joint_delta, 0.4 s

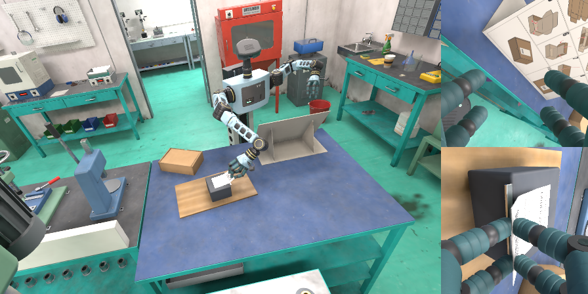R joints 102 30 -130 54 -104 97 -58, 570 -473 108, -16 -75 -64, -14 -62 77, 0, tips 19 -7 128, 19 5 128, -19 6 128, -19 -6 128. L joints 92 123 -75 134 -47 66 -57, 343 318 230, 46 -59 -66, 21 -65 73, 48, tips 18 32 131, 19 -32 131, -19 -33 131, -19 32 131. Torso joints 672. Base. Camera 1371 -858 936, -74 32 -58, 48 87 -13

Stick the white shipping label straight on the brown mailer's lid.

R606493521539514598462500t500505498i500490496m500488494r500511495 L500501500501500500500500t500500500i500500500m500500500r500500500 B500500500
